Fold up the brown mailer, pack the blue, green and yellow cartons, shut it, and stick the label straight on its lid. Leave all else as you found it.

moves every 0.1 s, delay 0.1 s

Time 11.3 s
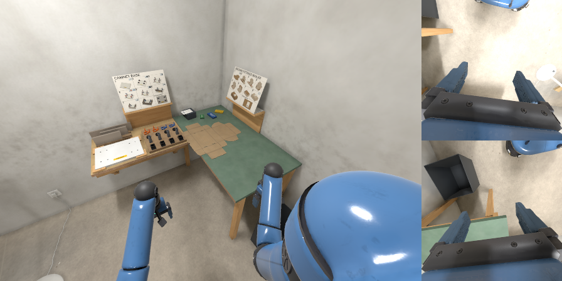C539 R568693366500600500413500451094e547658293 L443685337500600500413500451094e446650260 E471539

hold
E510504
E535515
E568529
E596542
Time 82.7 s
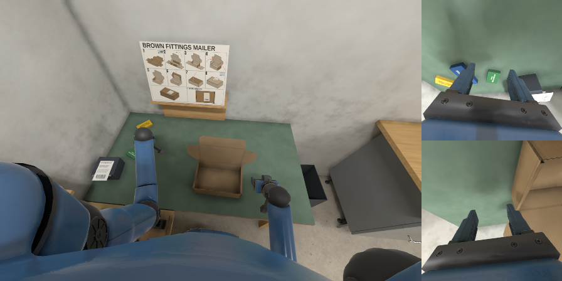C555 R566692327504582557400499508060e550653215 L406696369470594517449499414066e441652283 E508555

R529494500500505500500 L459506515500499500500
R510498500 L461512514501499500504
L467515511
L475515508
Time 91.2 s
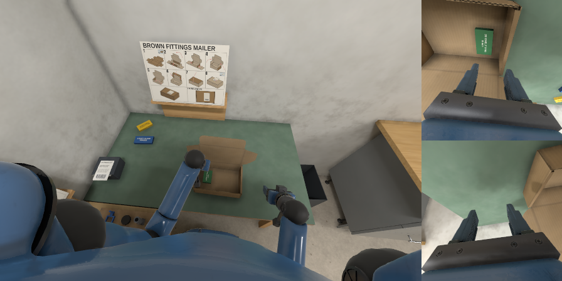C555 R572688313507582557401500513060e544648204 L484689346508595530405498531053e450657259 E508555

L451490519496523505500
L450490518496523505500
L450492518496524506500
L449497518496524506500
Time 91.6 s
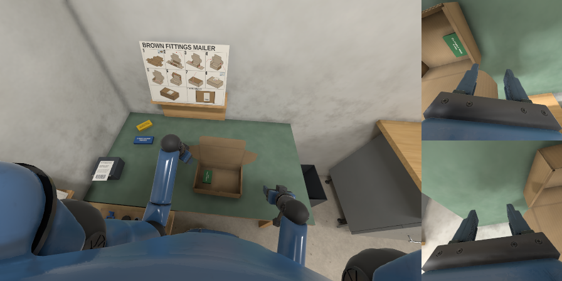C555 R572688313507582557401500513060e544648204 L463685354510597521422495563053e450656269 E508555

L449503518496523505500
L450509518496523505500
L450514518496524506500
L450516518496524506500
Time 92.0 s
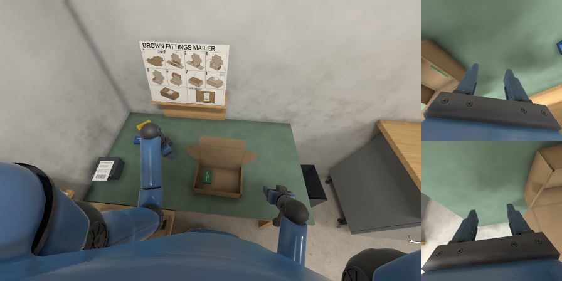C555 R572688313507582557401500513060e544648204 L441687362509599511450495587053e445653281 E508555

L451517517496523506500
L451517517496523505500
L450517518496523505500
L454516517497522505500
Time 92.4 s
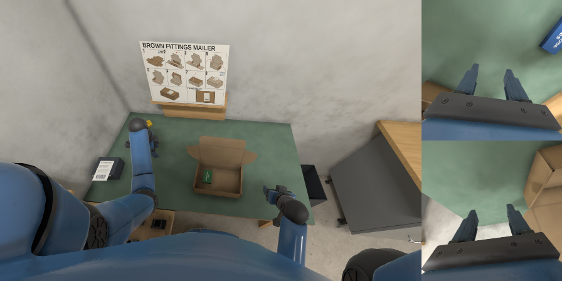C555 R572688313507582557401500513060e544648204 L419695369504600502484498599053e437647294 E508555

L471510510499514504500
L490503503500505502500
L499499500
hold
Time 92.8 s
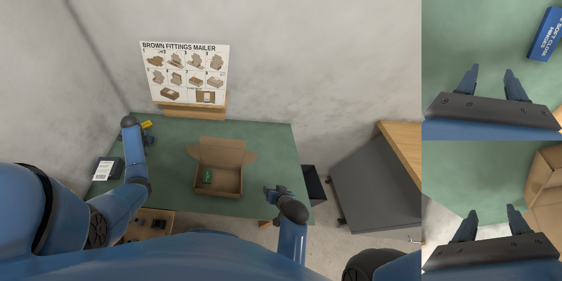C555 R572688313507582557401500513060e544648203 L409699373501600500501500600053e435645297 E508555

hold
hold
B502501500
B508504500
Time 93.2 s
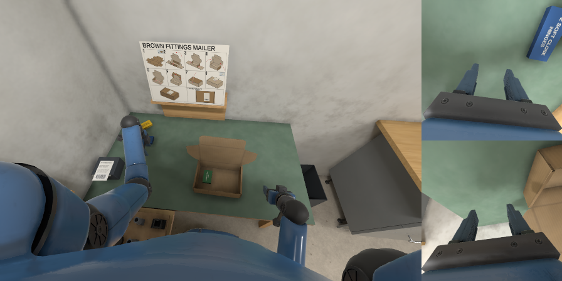C555 R572688313507582557401500513060e544648204 L409698373500600500501500600053e434645298 E508555

B516507500
B524511500
B530513500
B533514500
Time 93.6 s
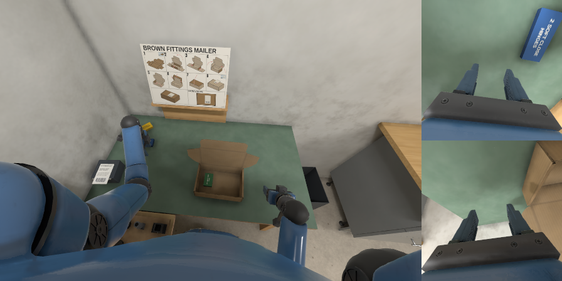C555 R572688314507582557401499513060e543648207 L409698374500600500501500600053e434645301 E508555

B532514500
B530513500
B525511500
B518508500
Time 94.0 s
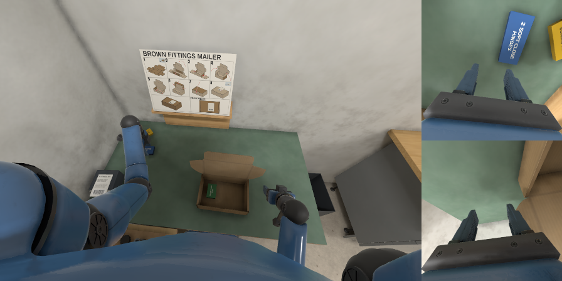C555 R572688313508582557401500513060e544648204 L409699373501600500501500600053e434645298 E508555

B509504500
hold
hold
R514503496491500501500 L486502503500500500511
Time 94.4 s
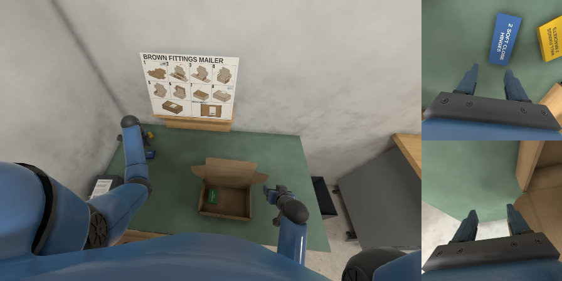C555 R572688313508582557401500513060e544648203 L409699373501600500501500600053e435645297 E508555

R527507496481500502500 L472508510500500500525
R532508499477500503500 L471510513
R529508499478500503500 L476509511500500501500
R519504498486500502500 L486504506
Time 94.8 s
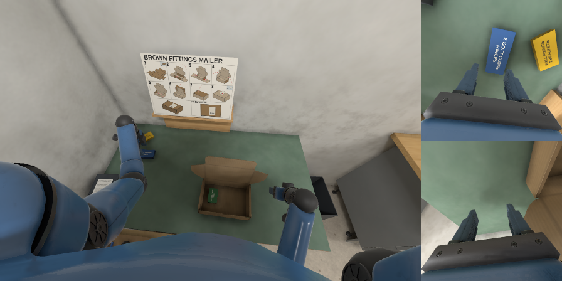C555 R583691312504594534401500513060e548655224 L399702377501600499501501600067e429640304 E508555

hold
hold
L500498498501500500500
L500500500
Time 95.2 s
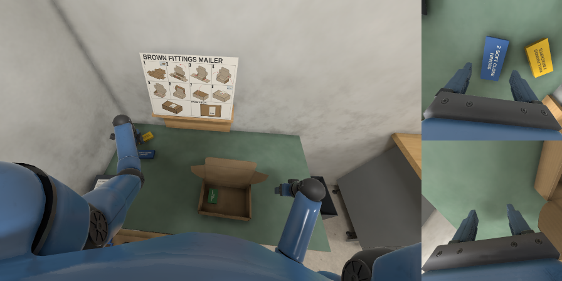C555 R586691311503596526401499513060e548656228 L396702378500600500501500600078e428640305 E508555

hold
hold
hold
hold
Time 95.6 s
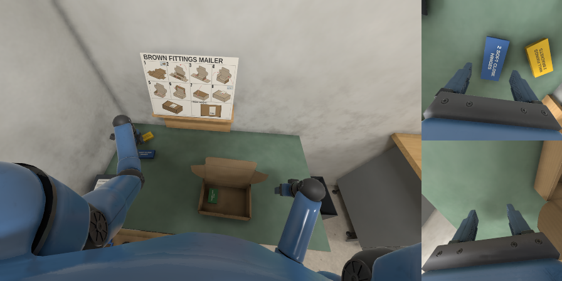C555 R586691311503596526401500513060e549655227 L397703377500600500501500600078e428640304 E508555

hold
hold
hold
R501500500 L500500501
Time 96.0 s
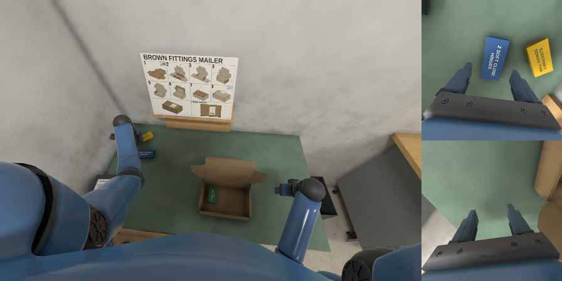C555 R586691311503596526401500513060e549656228 L397702378500600500501500600078e428640304 E508555

hold
L501499500
hold
hold
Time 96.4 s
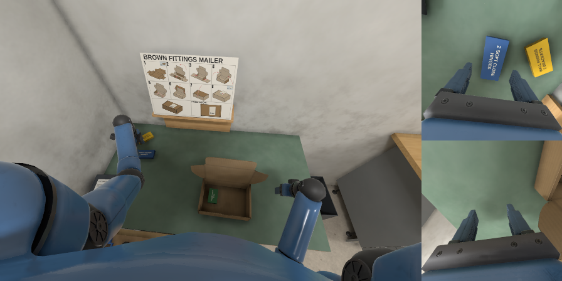C555 R586691311503596526401500513060e549656227 L397702378500600500501500600078e428640304 E508555

L500514501
L500528502500500500503
L500532502
L500531503
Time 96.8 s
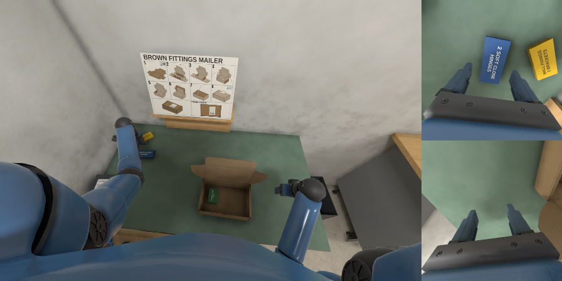C555 R586691311503596526401500513060e549656227 L397710378500600500501500600078e427638306 E508555

L500526502
L500519501
L500510500
hold
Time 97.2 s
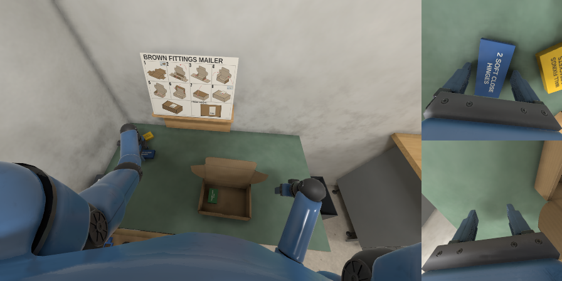C555 R586691311503596526401500513060e549656227 L397721379500600500501500600081e426635310 E508555

L500500500
L500500500500501500465
hold
hold
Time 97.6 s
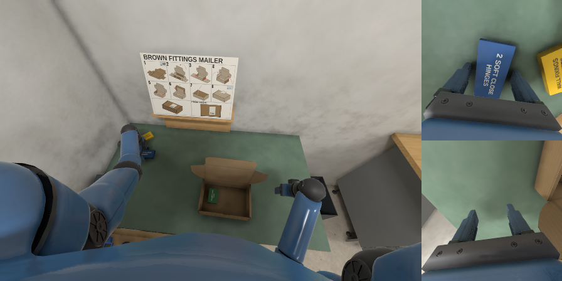C555 R586691311503596526401500513060e549656227 L397721379500600500502500600081e426635310 E508555

L500500499
hold
hold
hold
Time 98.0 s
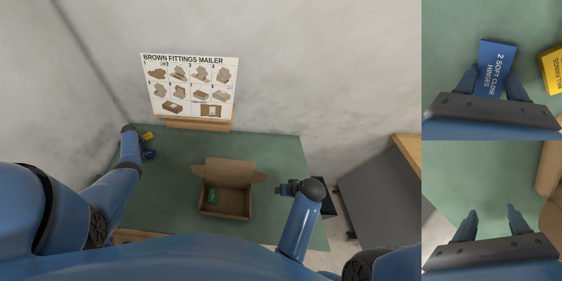C555 R586691311503596526401500513060e549656227 L397721379500600500502500600056e426635310 E508555

hold
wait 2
L500476501
L500453500
L503446495
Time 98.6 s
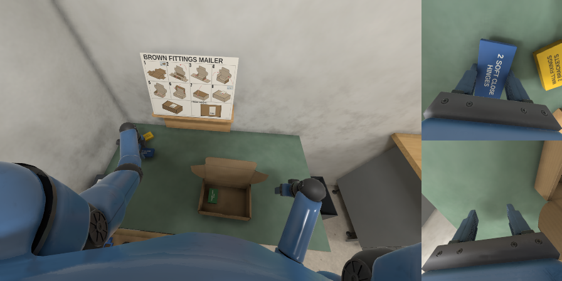C555 R586691311503596526401500513060e549655227 L397711379500600501502499600056e428638306 E508555

L508450487500498500500
L517464474499492499500
L525480462499485499500
L529491456499482500500
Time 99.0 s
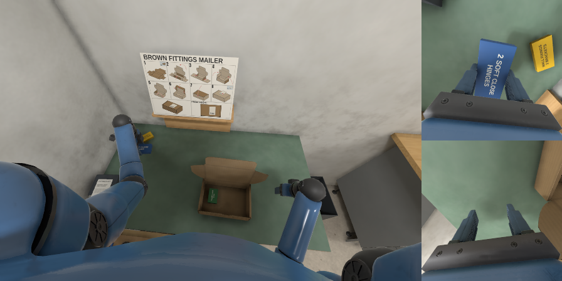C555 R586691311503596526401500513060e549655227 L404695369500600501490500599056e433646294 E508555

L530496455499481500500
L530499454500481500500
L530500454500481499500
L530500454499480499500
